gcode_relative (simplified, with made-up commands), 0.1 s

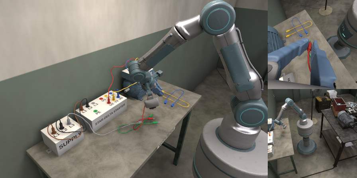R 413 146 198, 1 -70 -71, -87 35 -36, 12. Base. Camera -196 765 731, 70 -50 -52, -56 -83 4

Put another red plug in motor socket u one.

G91 G1 X1.2 Y10.3 Z15.8 A3.4 B-2.6 C-4.2 S0.0
